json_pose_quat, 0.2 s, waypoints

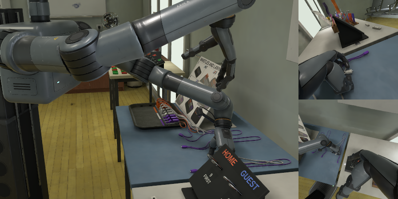R 588 -137 385, -62 24 -75, 78 15 -61, 96, tips 17 -13 122, 29 106 123, 6 107 125, -18 107 121. L 636 48 -2, -29 -9 -95, -41 91 4, 10, tips 18 -28 107, 26 -65 109, 6 -44 75, -13 -40 66. Base. Camera 597 -975 558, -18 94 -30, 98 18 -1
{"right": {"position": [0.588, -0.137, 0.385], "rotation": [0.330, -0.639, -0.682, 0.136], "gripper": 0.096, "thumb": [0.017, -0.013, 0.122], "index": [0.029, 0.106, 0.123], "middle": [0.006, 0.107, 0.125], "ring": [-0.018, 0.107, 0.121]}, "left": {"position": [0.636, 0.048, -0.002], "rotation": [0.152, 0.208, -0.966, 0.014], "gripper": 0.010, "thumb": [0.018, -0.028, 0.107], "index": [0.026, -0.065, 0.109], "middle": [0.006, -0.044, 0.075], "ring": [-0.013, -0.040, 0.066]}, "base": [0.000, 0.000, 0.000]}

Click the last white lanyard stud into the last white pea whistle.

{"right": {"position": [0.589, -0.137, 0.385], "index": [0.029, 0.106, 0.124]}, "left": {"position": [0.635, 0.049, -0.002], "rotation": [0.153, 0.209, -0.966, 0.014], "gripper": 0.004, "thumb": [0.018, -0.032, 0.108], "index": [0.026, -0.060, 0.109]}}
